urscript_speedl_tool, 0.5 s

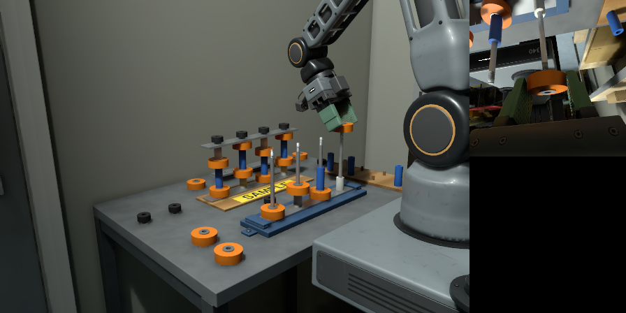R 236 145 859, 34 84 -42, 77 0 64, 46. Base. Camera 1182, -1 25 97, 100 3 0

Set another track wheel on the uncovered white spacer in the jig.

speedl(in_tool([0.027, 0.000, 0.043, 0.00, 0.00, 0.00]), a=5)
rq_move(156)
set_base([0.000, 0.000, 0.000])
